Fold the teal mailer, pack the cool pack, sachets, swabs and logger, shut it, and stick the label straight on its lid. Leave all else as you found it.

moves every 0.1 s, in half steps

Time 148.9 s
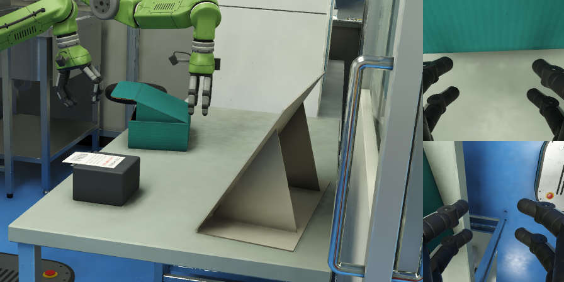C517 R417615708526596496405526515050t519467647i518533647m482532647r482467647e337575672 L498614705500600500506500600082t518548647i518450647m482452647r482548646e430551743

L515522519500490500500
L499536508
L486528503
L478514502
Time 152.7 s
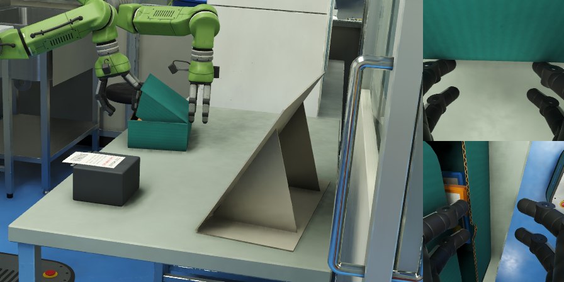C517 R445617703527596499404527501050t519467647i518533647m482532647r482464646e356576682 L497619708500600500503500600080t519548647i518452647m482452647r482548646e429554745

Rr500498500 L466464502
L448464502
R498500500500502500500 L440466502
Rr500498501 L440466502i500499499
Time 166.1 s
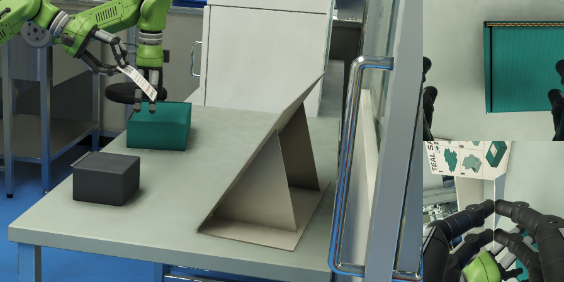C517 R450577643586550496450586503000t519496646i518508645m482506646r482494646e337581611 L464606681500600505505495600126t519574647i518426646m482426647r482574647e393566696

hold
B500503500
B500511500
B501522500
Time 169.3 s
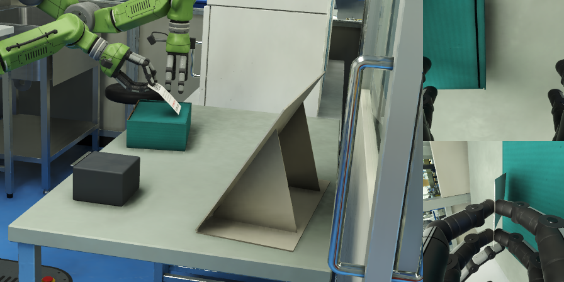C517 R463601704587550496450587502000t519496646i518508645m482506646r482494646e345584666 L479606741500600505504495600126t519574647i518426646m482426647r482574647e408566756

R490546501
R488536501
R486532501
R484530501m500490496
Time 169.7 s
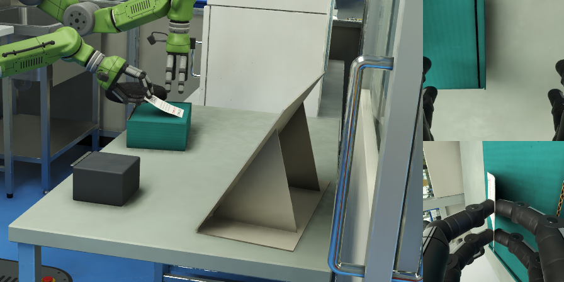C517 R461609704587550496450587502000t519496646i518508645m482506646r482494646e343585664 L479606741500600505504495600126t519574647i518426646m482426647r482574647e408566756

R484526501
R488514501
hold
hold
hold
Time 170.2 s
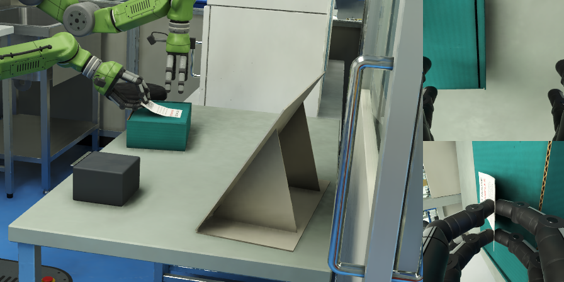C517 R459612704587550496450587502000t519496646i518508645m482506646r482494646e341585663 L479606741500600505504495600126t519574647i518426646m482426647r482574647e408566756

hold
hold
R500496500
hold
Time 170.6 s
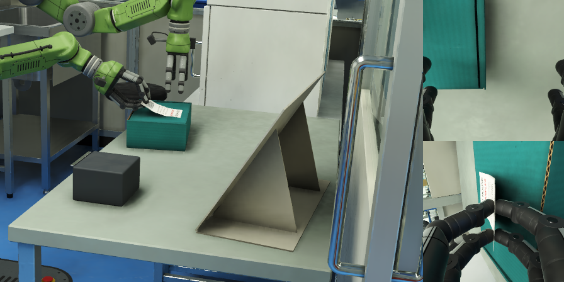C517 R459612704587550496450587502000t519496646i518508645m482506646r482494646e341585663 L479606741500600505504495600126t519574647i518426646m482426647r482574647e408566756

hold
hold
Rt500504498i500496499m500495498r500507497 L495504460
Rt500499500i500499500m500499500r500501500 L495510422
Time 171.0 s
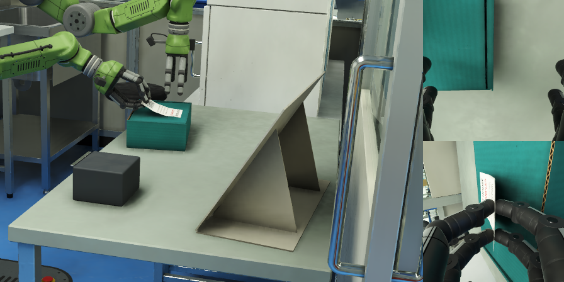C517 R459612704587550496450587502000t519495646i518508645m482506646r482494646e341585663 L479607736500600505504495600126t519574647i518426646m482426647r482574647e408566755

Ri500501500m500501500r500499500 L494514418
Rt500499500i500502500m500502500r500498500 L495520434
Rt500498500i500503500m500502500r500498500 L495530462
Rt500497500i500503500m500503500r500497500 L495536486
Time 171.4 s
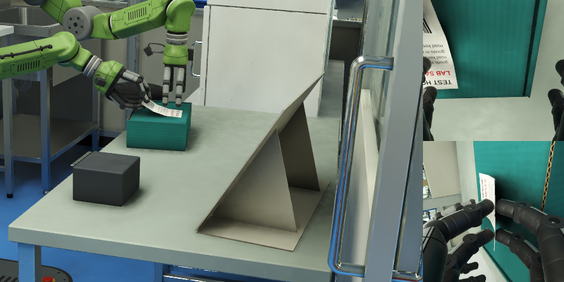C517 R459612704587550496450587502002t519493646i518510646m482508646r482492646e341585663 L479613724500600505504495600126t519574647i518426646m482426647r482574647e409568749

Rt500492500i500507500m500508500r500493500 L496534500
Rt500493500i500506501m500509500 L498524502
Ri500503501m500508500r500495500 L498514502
Rt500498500m500505500
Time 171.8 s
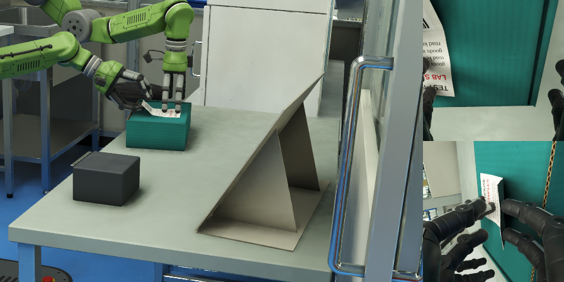C517 R459612704587550496450587502015t519486646i518516646m482519647r482486646e341585663 L479616724500600504504496600126t519574647i518425646m482425646r482574647e409570750

Rt500499500 L498506500i500501501
Rm500500499 L498504500504500500500
Rm500499499 Li500501501m500501500
Rm500498499
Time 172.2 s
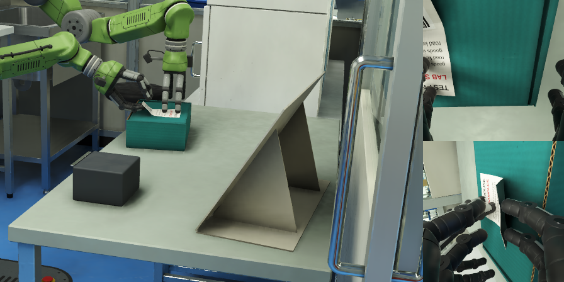C517 R459612704587550496450587502015t519485646i518516647m482519646r482485646e341585663 L479616724501600504505496600126t519574647i518425646m482425646r482574647e408570750

R496498500m500498500
R486498501m500497500 Li500502501
R476496502 Lm500501501
R472496500m500498500 Lm500502501
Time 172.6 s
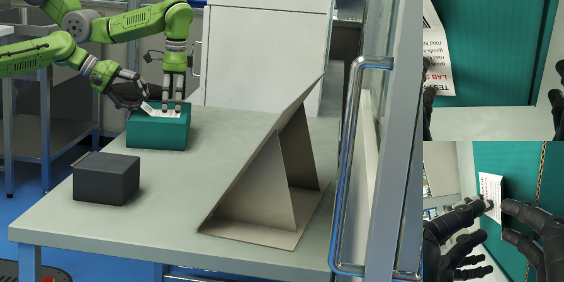C517 R456611704587550496450587502015t519485646i518516647m482517646r482485646e340584662 L479616724501600504505496600126t519574647i518426647m482425646r482574647e409570750

R470496500
R460490497m500499500 L496498500m500502501
R447486492 L494490500i500502500
R441480486500500502500 L486480501
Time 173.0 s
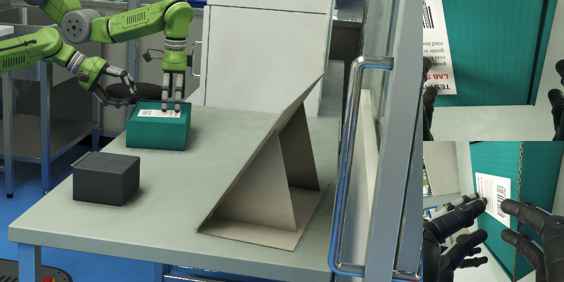C517 R447609703587550497450587502015t519485646i518516647m482516646r482485646e335583656 L478615724500600505504495600126t519574647i518428647m482427647r482574647e408570750

R442476478500500504500 L474472502i500500499
R451470465501500508500 L456478503i500498500m500499500
R463466456501500510500 L444488504i500498500
R480478471501500508500 L446498504i500499500
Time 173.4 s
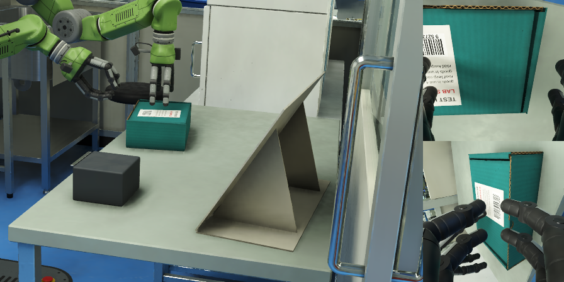C517 R437603696583555497445583503015t519485646i518516647m482516646r482485646e327579649 L469612725501600505504495600126t519574647i518426647m482426647r482574647e402571751

R493492490 L456506503
L472514502
L488520503
L496524500
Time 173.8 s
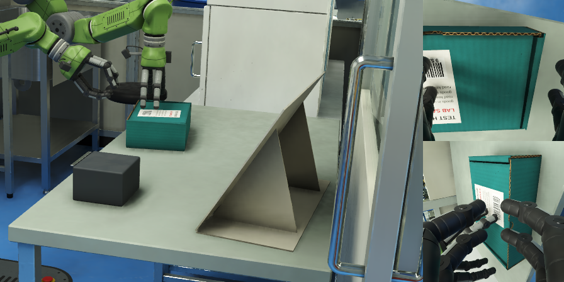C517 R437603695583556497444583502015t519485646i518516647m482516646r482485646e326578649 L464615725500600505504495600126t519574647i518426647m482426647r482574647e396573753

L498522500
L498512500
hold
Lm500501500
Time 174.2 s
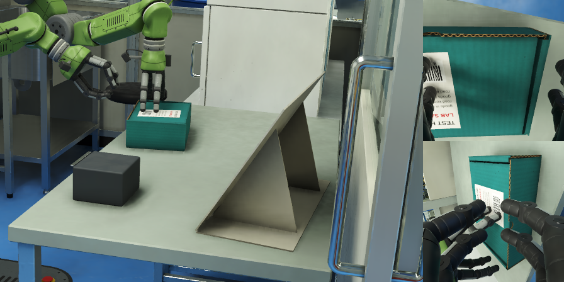C517 R437603695583556497444583502015t519485646i518516647m482516646r482485646e326578649 L464617725501600504504496600126t519574647i518426647m482425647r482574647e396574753

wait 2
Lm500501500
R500500500
L498504502
hold
R498500500
Lm500502501
hold
R495490490500502502500t500494500i500506500m500506500r500494500 L498490502
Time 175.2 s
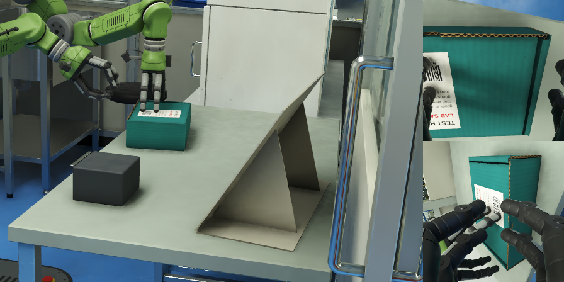C517 R437603695583556497444583502015t519485646i518516647m482516646r482485646e326578649 L464617725501600504504496600126t519574647i518426647m482425646r482574647e396575753

R488472473501502508500t500488500i500511500m500511500r500488500 L498464504
R483458459499500512500t500484500i500516500m500516500r500484500e486494505 L505442516e506458502
R481454455499500512500t500483500i500518500m500518500r500482500e489502509 L513436537m500499500e507442510
R481456455501500512500e491506513 L518436557m500499500e505436516
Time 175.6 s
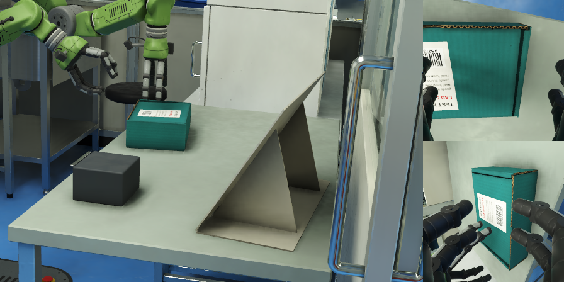C517 R434596687579562496439579503046t519468647i518531647m482531646r482470647e321577651 L465607729501600505504495600126t519574647i518426647m482427647r482574647e397567754

R483456455501500512500e491508517 L523438569e507436518
R488464467501498510500 L525438574
R495482484 L527440572
L520452555
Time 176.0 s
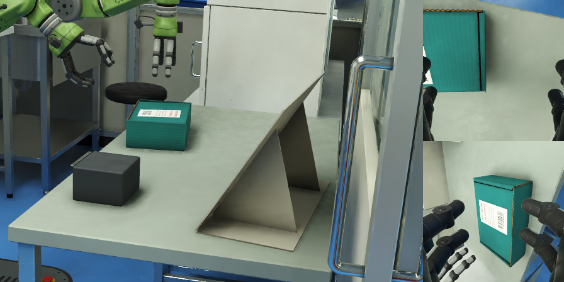C517 R432589681575567498433575503059t519462647i518538647m482538646r482462646e319578657 L471594744500600505504495600126t519574647i518426647m482426647r482574647e399555758

L510476527
L500494506
hold
hold
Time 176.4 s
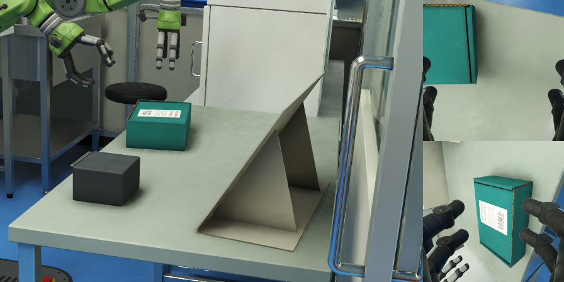C517 R432589680574567497433575503060t519462647i518538647m482538646r482462646e319578657 L472591747500600505504495600126t519574647i518426647m482426647r482574647e400553759

hold
hold
hold
hold
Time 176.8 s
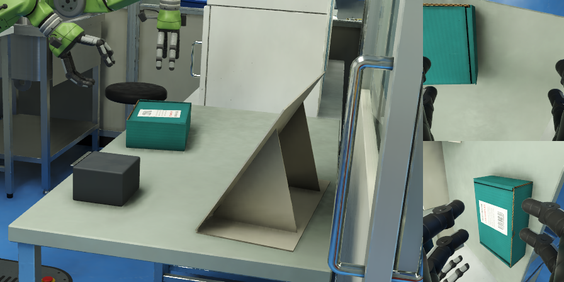C517 R432589681575567497433575503060t519462647i518538647m482538646r482462646e319578657 L472591747500600505504495600126t519574647i518426647m482426647r482574647e400553759

hold
hold
hold
hold
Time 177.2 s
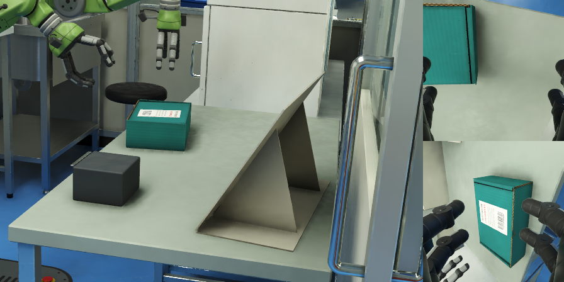C517 R432589680575567497433575503060t519462647i518538647m482538646r482462646e319578657 L472591747500600505504495600126t519574647i518426647m482426647r482574647e400553759

done
